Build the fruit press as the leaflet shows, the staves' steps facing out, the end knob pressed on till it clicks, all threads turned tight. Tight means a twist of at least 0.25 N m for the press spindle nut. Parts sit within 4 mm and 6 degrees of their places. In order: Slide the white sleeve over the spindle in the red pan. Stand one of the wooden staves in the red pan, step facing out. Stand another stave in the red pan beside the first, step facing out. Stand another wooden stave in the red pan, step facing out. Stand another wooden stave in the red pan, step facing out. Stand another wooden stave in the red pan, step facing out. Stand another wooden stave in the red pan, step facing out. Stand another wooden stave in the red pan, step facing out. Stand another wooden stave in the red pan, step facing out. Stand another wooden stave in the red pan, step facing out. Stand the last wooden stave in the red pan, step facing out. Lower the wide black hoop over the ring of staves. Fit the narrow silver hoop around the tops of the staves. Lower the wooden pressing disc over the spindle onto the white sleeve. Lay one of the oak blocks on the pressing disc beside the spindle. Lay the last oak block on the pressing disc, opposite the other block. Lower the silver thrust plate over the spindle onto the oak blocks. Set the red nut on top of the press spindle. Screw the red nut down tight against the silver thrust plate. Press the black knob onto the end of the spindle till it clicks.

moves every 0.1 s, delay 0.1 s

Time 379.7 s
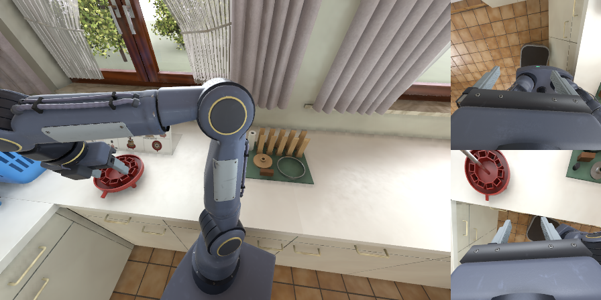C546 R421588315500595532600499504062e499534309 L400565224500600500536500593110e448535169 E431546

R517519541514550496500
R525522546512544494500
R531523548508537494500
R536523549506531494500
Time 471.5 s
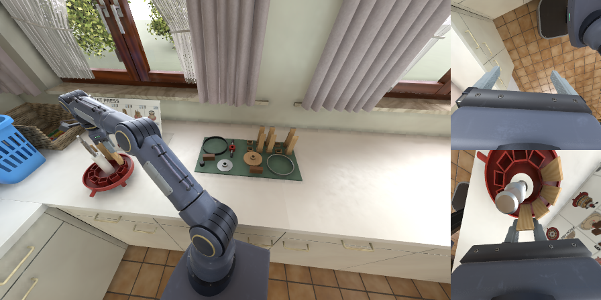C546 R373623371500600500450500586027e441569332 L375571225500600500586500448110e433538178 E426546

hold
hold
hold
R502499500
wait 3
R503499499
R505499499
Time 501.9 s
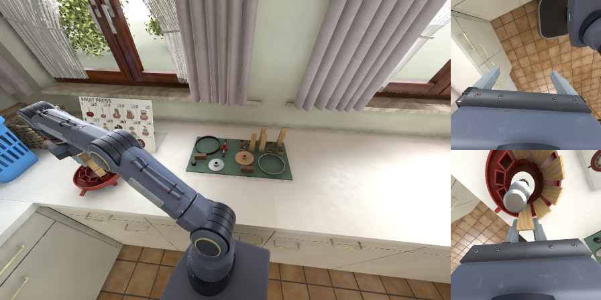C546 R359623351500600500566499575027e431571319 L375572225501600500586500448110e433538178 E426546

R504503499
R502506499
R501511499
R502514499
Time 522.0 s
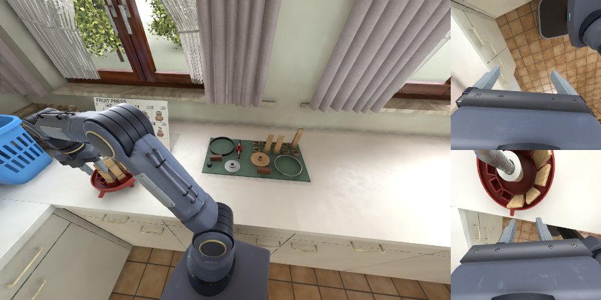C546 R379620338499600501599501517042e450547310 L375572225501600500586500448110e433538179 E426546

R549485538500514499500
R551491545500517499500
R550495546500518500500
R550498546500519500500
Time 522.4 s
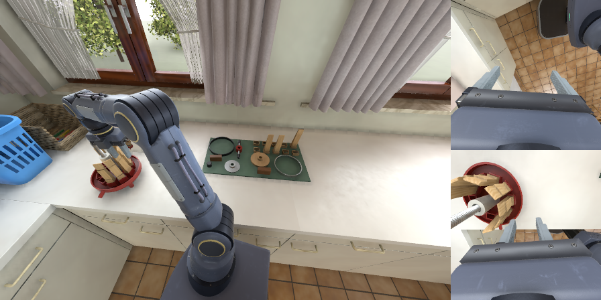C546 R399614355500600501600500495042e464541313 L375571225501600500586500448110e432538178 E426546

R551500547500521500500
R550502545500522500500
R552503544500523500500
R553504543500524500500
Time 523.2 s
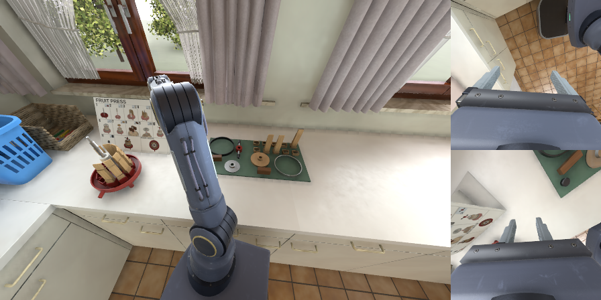C546 R444618393500600500572500431042e476541322 L375571225500600500586500448110e432538178 E426546

R559507531501531500500
R561507528501533500500
R561507524500534500500
R562506520500534500500
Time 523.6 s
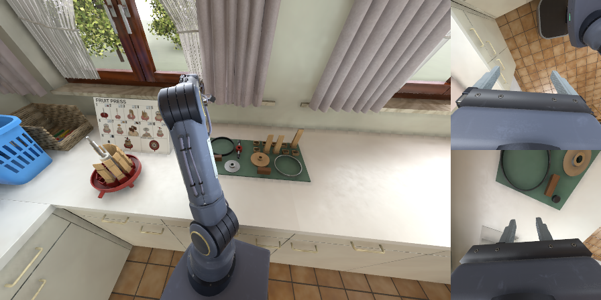C546 R469621406500600500533500405042e477545329 L375571225500600500586500448110e432538178 E426546

R566505518501536500500
R566504513501536500500
R566503509501536500500
R565502506500536500500
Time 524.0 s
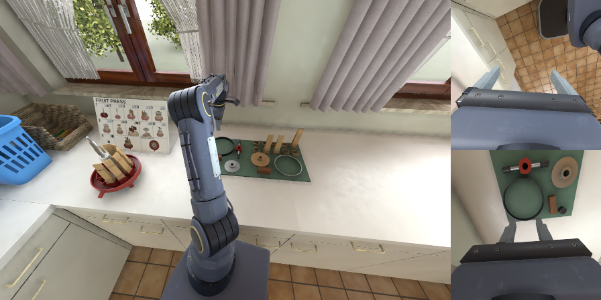C546 R497623413500600500480500402042e480550337 L374571225500600500586500448110e432538178 E426546

R566500503500536500500
R566499499500536500500
R566498496501536500500
R566497493501535499500
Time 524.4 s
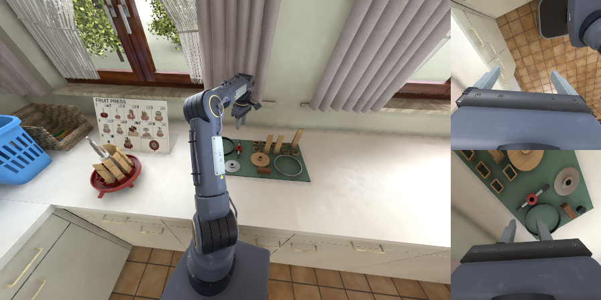C546 R525624414500600499432499427042e486556345 L374571225501600500586500448110e432538178 E426546

R567496491501535499500
R566495489500534500500
R566495487500533500500
R562494485501531500500
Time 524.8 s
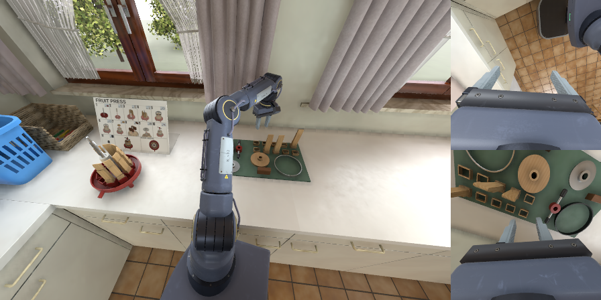C546 R553622411500600500405500470042e499564352 L374571225501600500586500448110e432538178 E426546

R556494485501528500500
R543497487500521500500
R527502492500513500500
R512507496
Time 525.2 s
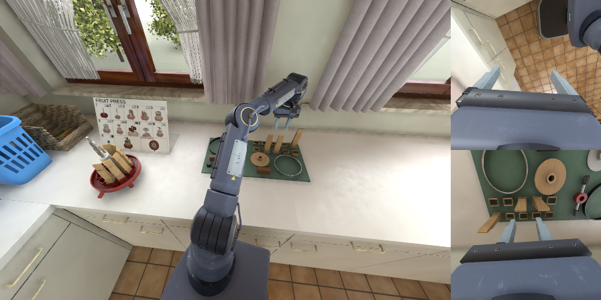C546 R574621405500600500400500506042e515572354 L374571225500600500586500448110e431538178 E426546

R504509498
R499506499
hold
R501499498
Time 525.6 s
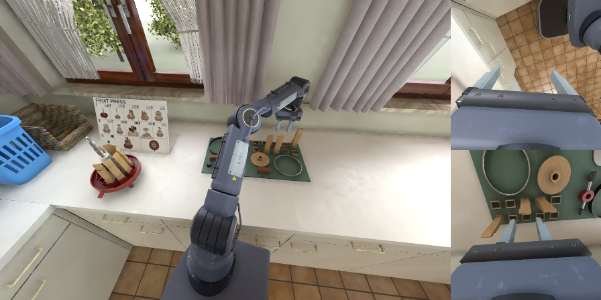C546 R575624405500600500400500509042e516573354 L374571225500600500586500448110e432538178 E426546

hold
R501499498500501500500
R500499499
R500504499
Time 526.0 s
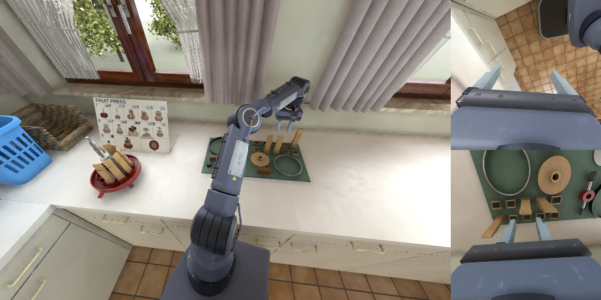C546 R576624405500600500400500510042e516573354 L374571225500600500586500448110e432538178 E426546

R500513498
R500523497500501500500
R500530497e492508508
R500529498
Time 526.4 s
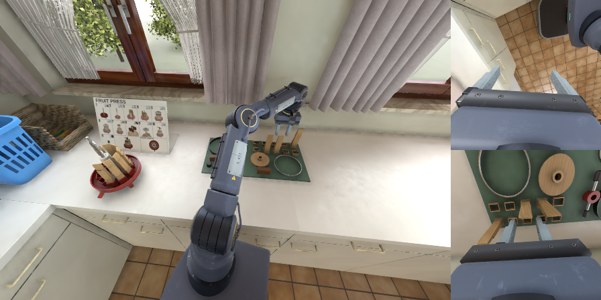C546 R576631404500600500401500511042e515574355 L374571225500600500586500448110e432538178 E426546

R501522499
R501513499
hold
hold
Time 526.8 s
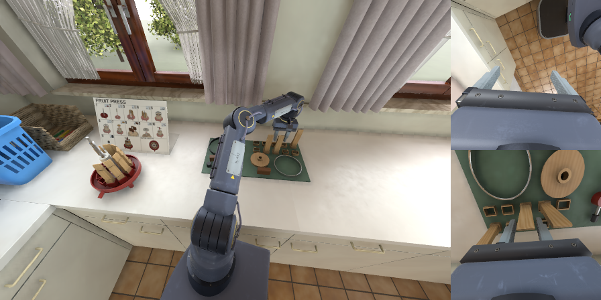C546 R576640404500600500401500511042e513577358 L374572225500600500586500448110e432538178 E426546

hold
R500499499500500500460
R500499499500500500460
R500499498500500500460
R501499498500500500468
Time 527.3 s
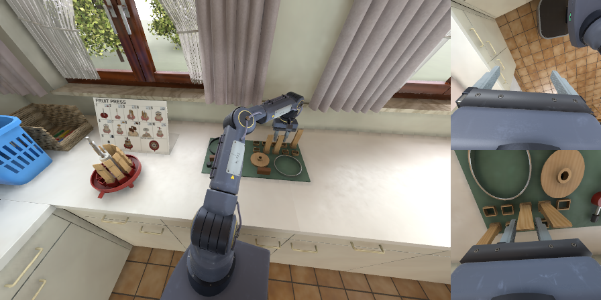C546 R576640404500600500401500511032e513577358 L374572225500600500586500448110e432538178 E426546

hold
R500499499
hold
R500499499
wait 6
R500499498
hold
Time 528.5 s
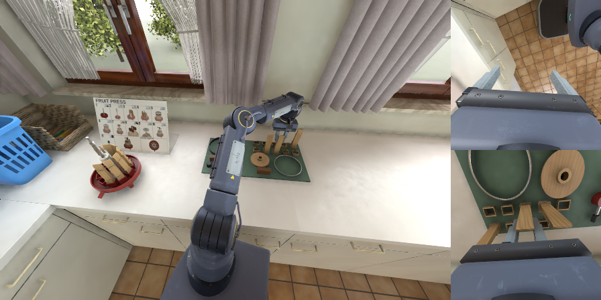C546 R576640404500600500401500511027e513577358 L374572225500600500586500448110e432538178 E426546

hold
hold
R500490499
R499482499
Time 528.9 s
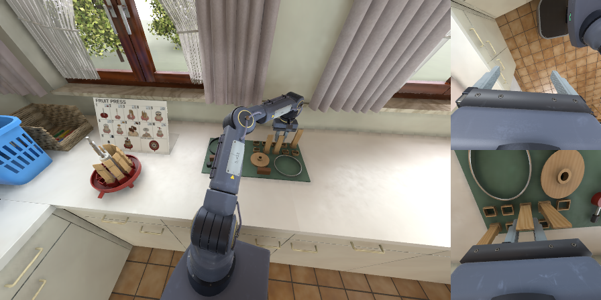C546 R575640404500600500401500511027e513577358 L374572225500600500586500448110e432538178 E426546

R499475500500497500500
R497475503500491500500
R490478511500477500500
R481484520500463500500
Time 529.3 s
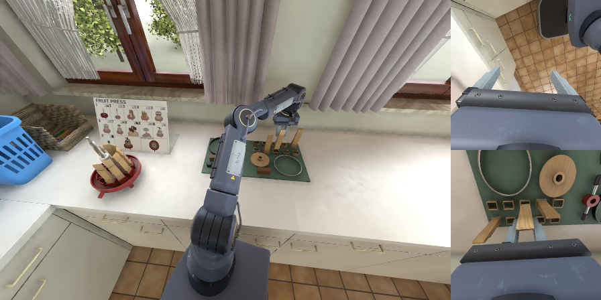C546 R575631405500600500400500505027e514575356 L374572225500600500586500448110e432538178 E426546

R472489527500454500500
R466493530500450501500
R460497531500449501500
R455500529501450500500
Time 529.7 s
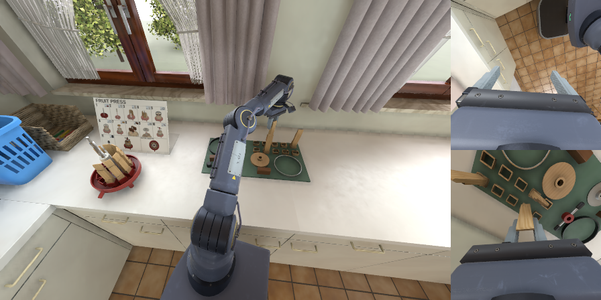C546 R562626418500600500422500437027e513576357 L374572225500600500586500448110e432538178 E426546

R449501526501452500500
R445501521500455500500
R440503515500457500500e466496503
R437503508500461501500e459490498
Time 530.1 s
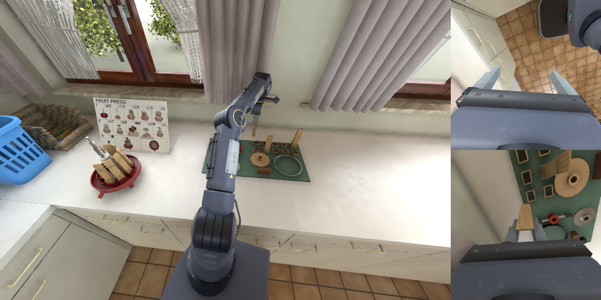C546 R539627429500600500481500402027e505576359 L374572225500600500586500448110e432538178 E426546

R437502500500466501500e459482491
R434502494500468500500
R434502486500471500500
R436501480500475500500
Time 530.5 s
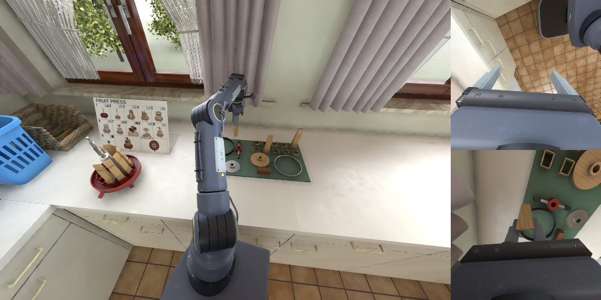C546 R512629429500600500531500405027e488569355 L374572225500600500586500448110e432538178 E426546

R437500475500478500500
R438499471500481500500
R440498468500483500500
R441498465499485500500
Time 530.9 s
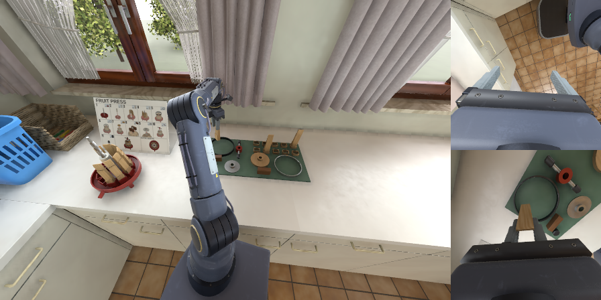C546 R485630418500600501559501419027e475557343 L374572225500600500586500448110e432538178 E426546

R444497462499487500500
R443496460500488501500
R446495459500489501500
R446494457499490500500
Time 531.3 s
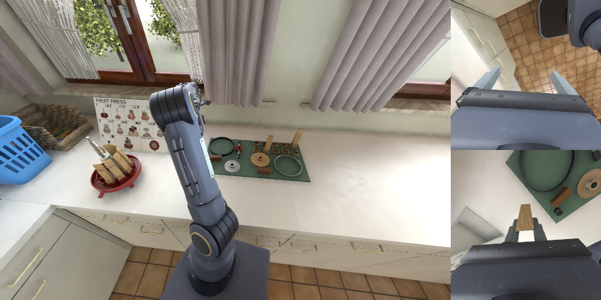C546 R460629403500600501574501432027e472547330 L375572225500600500586500448110e432538178 E426546

R447494456499491500500
R449494456500492500500
R448493455500493500500
R449492455500494500500
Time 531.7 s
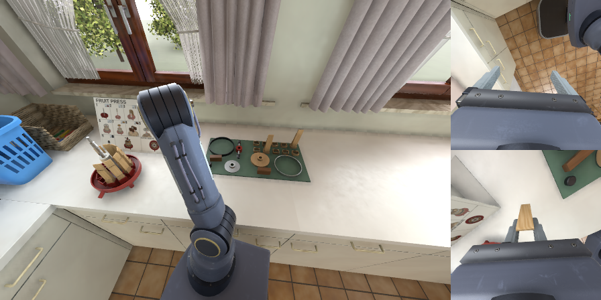C546 R437627384500600501582500443027e471541319 L375572225500600500586500448110e432538178 E426546

R450492455500494501500
R451491455500494501500e485499482
R451490455499495500500
R450490455499495500500
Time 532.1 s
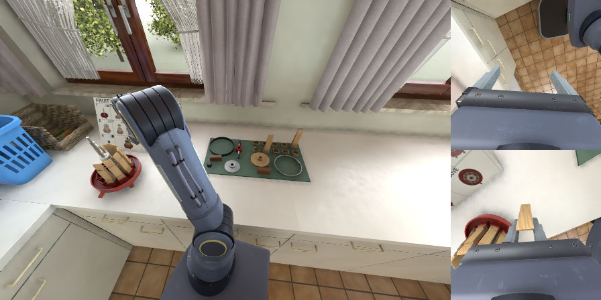C546 R415623365500600501587500450027e467539312 L375572225500600500586500448110e432538178 E426546

R448490454500496500500
R448489455500496500500
R448488458500496501500
R446487459500496501500
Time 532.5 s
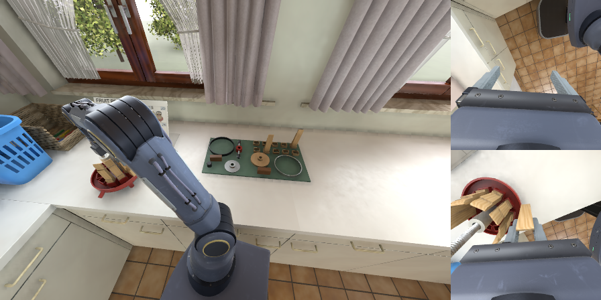C546 R393619346501600500590500456027e458541305 L375572225500600500586500448110e432538178 E426546

R445488464
R443488469500498500500
R447491481
R456496494499499501500
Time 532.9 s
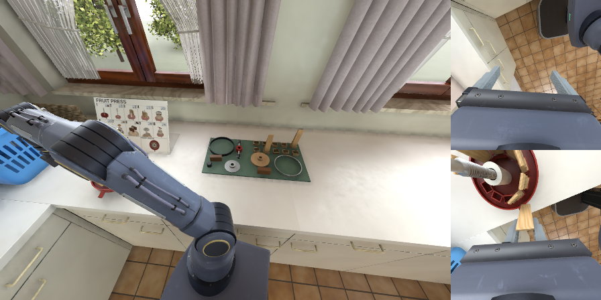C546 R369614332501600501591500459027e442550299 L375572225500600500586500448110e433538179 E426546

R471503510
R486509522
R499513527
R507515525
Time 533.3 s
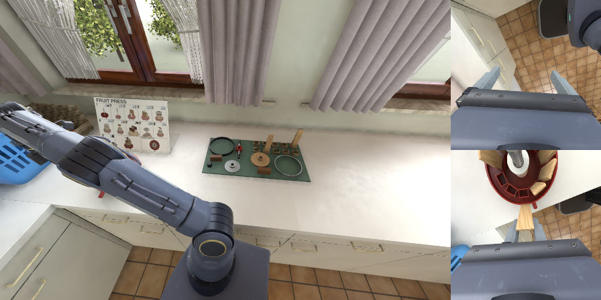C546 R358616337500600500591500459027e429564304 L375572225500600500586500448110e433538178 E426546

R509513520
R507511514
R504509507
R502507502
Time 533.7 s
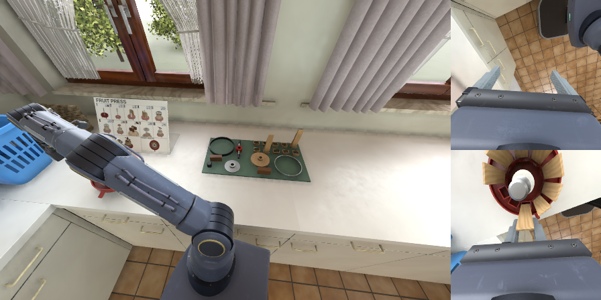C546 R360622345500600500591500459027e430565308 L375572225500600500586500448110e433538178 E426546

R502503499
hold
hold
hold
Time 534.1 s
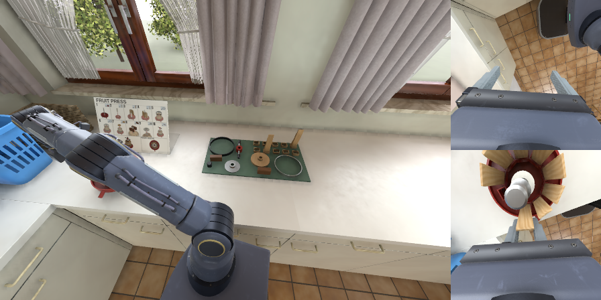C546 R360623345500600500591500459027e430565308 L375572225501600500586500448110e433538178 E426546

hold
hold
hold
R502499500
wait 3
R501500499501499500500
R502502498
R502504498
R502507499
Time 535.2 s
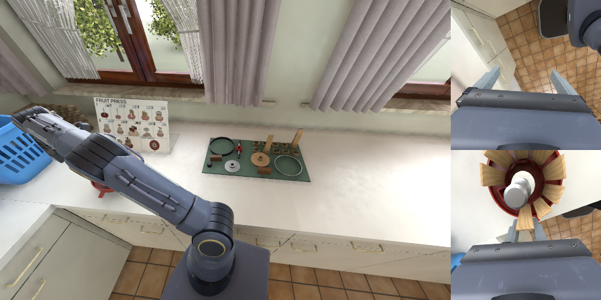C546 R360624345500600501592500460027e430564307 L375572225501600500586500448110e433538178 E426546

R501511500
R501515501
R501513501
R501510500
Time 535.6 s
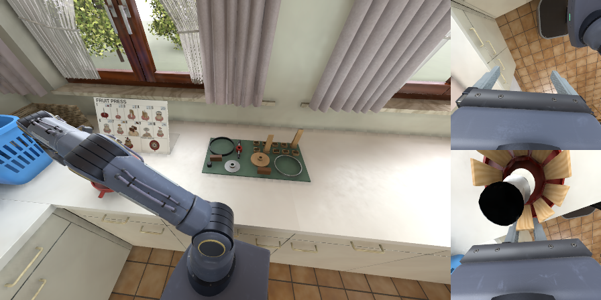C546 R361628344500600500592500460027e430565307 L375572225501600500586500448110e433538178 E426546

hold
hold
hold
R501500501500500500510
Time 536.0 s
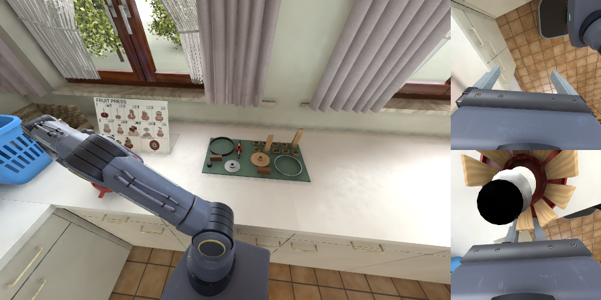C546 R360631344500600500592500460027e429565307 L375572225500600500586500448110e433538178 E426546

R501500501500500500506
hold
R501500500501500500500
hold
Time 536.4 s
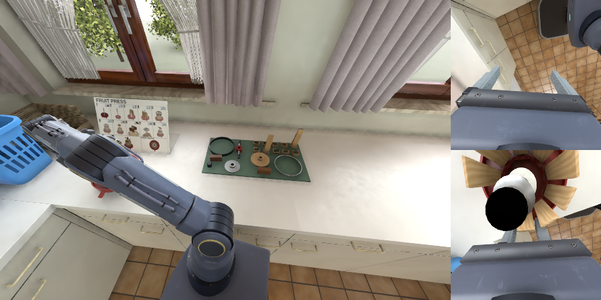C546 R361631345500600500592500460037e429565307 L375572225501600500586500448110e433538178 E426546

hold
hold
hold
R499495495
R497489490
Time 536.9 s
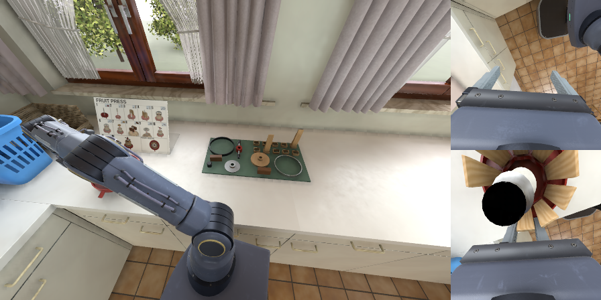C546 R360631345500600501592500460033e429565307 L375572225501600500586500448110e433538178 E426546

R496482486
R495476484
R498468490
R501463497
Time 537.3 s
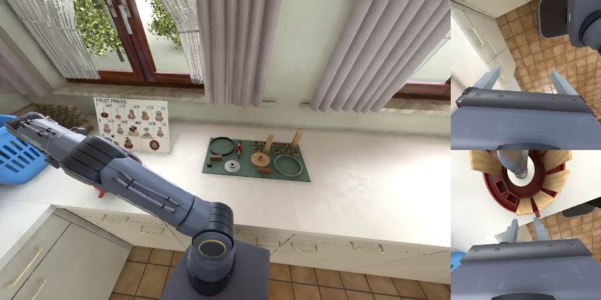C546 R358624340500600501592500460033e429565305 L375572225501600500586500448110e433538178 E426546

R503469503
R503480504
R502491503
hold
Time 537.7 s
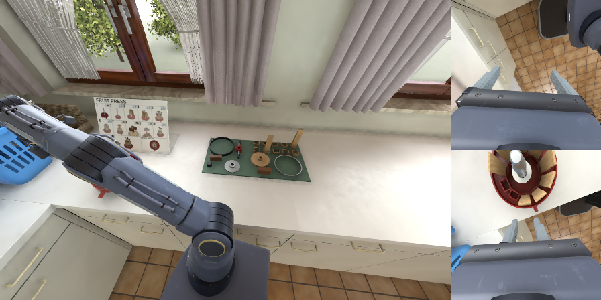C546 R358612340500600501592500460033e429566307 L375572225500600500586500448110e433538178 E426546

hold
hold
B497499500
B488498500
